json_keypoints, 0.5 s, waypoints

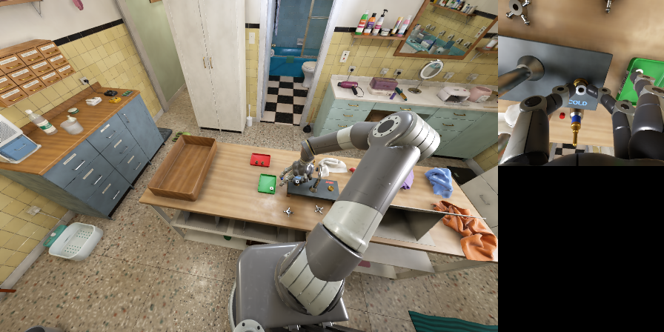R 562 -176 97, 0 0 -100, 16 99 0, 17, tips 0 -21 176, 30 95 176, 0 19 178, -30 94 176. Base. Camera 17 151 925, 63 -4 -77, -7 -100 0
{"arm": {"points": [561.9, -175.6, 216.8, 559.1, -194.2, 96.8, 564.8, -157.5, 96.8], "thumb": [0.0, -21.2, 175.5], "index": [30.3, 95.0, 176.0], "middle": [0.0, 19.2, 178.1], "ring": [-30.3, 93.9, 176.1]}, "base": [0.0, 0.0, 0.000]}

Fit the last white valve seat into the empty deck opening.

{"arm": {"points": [562.2, -174.5, 235.9, 558.6, -199.0, 116.0, 565.8, -150.5, 115.9], "thumb": [0.0, -27.5, 175.6], "index": [30.3, 115.0, 165.0], "middle": [0.0, 24.2, 178.2], "ring": [-30.3, 110.9, 167.1]}, "base": [0.1, 0.0, 0.000]}
